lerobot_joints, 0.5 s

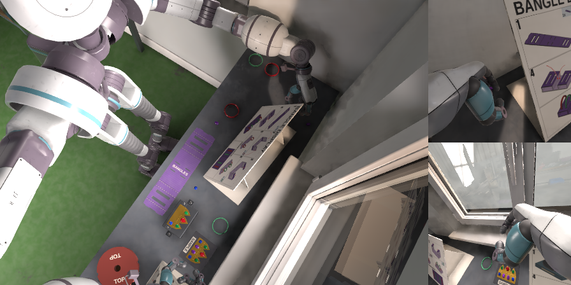R joints -6 126 -43 118 77 36 73, 462 -497 305, 19 68 -71, 97 -26 0, 12, tips 24 35 133, 26 81 135, 9 54 93. L joints 33 33 -20 86 69 -66 -16, 682 229 71, -18 -33 -93, -85 53 -2, 12, tips 24 -35 133, 26 -81 135, 9 -54 93. Torso joints 548. Camera 513 -391 1420, -9 26 -96, 96 29 -1
{"right_j1.pos": -6.4, "right_j2.pos": 126.1, "right_j3.pos": -43.4, "right_j4.pos": 118.5, "right_j5.pos": 77.4, "right_j6.pos": 36.4, "right_j7.pos": 73.4, "right_grip.pos": 10, "right_thumb_x.pos": 24.3, "right_thumb_y.pos": 35.5, "right_thumb_z.pos": 132.9, "right_index_x.pos": 25.9, "right_index_y.pos": 80.7, "right_index_z.pos": 135.2, "right_middle_x.pos": 8.8, "right_middle_y.pos": 54.4, "right_middle_z.pos": 92.9, "left_j1.pos": 33.0, "left_j2.pos": 33.3, "left_j3.pos": -19.5, "left_j4.pos": 85.7, "left_j5.pos": 68.9, "left_j6.pos": -66.2, "left_j7.pos": -16.2, "left_grip.pos": 10, "left_thumb_x.pos": 24.3, "left_thumb_y.pos": -35.5, "left_thumb_z.pos": 132.9, "left_index_x.pos": 26.3, "left_index_y.pos": -80.8, "left_index_z.pos": 134.9, "left_middle_x.pos": 8.5, "left_middle_y.pos": -54.4, "left_middle_z.pos": 93.2, "t1.pos": 548.2}

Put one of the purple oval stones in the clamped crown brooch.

{"right_j1.pos": -6.3, "right_j2.pos": 126.1, "right_j3.pos": -43.5, "right_j4.pos": 118.5, "right_j5.pos": 77.4, "right_j6.pos": 36.5, "right_j7.pos": 73.4, "right_grip.pos": 10, "right_thumb_x.pos": 24.5, "right_thumb_y.pos": 35.6, "right_thumb_z.pos": 132.9, "right_index_x.pos": 25.9, "right_index_y.pos": 80.9, "right_index_z.pos": 135.6, "right_middle_x.pos": 8.8, "right_middle_y.pos": 54.4, "right_middle_z.pos": 93.0, "left_j1.pos": 42.6, "left_j2.pos": 30.8, "left_j3.pos": -26.8, "left_j4.pos": 75.0, "left_j5.pos": 68.3, "left_j6.pos": -69.0, "left_j7.pos": -37.8, "left_grip.pos": 10, "left_thumb_x.pos": 23.9, "left_thumb_y.pos": -34.9, "left_thumb_z.pos": 133.4, "left_index_x.pos": 26.3, "left_index_y.pos": -80.9, "left_index_z.pos": 134.9, "left_middle_x.pos": 9.3, "left_middle_y.pos": -54.5, "left_middle_z.pos": 92.9, "t1.pos": 548.2}
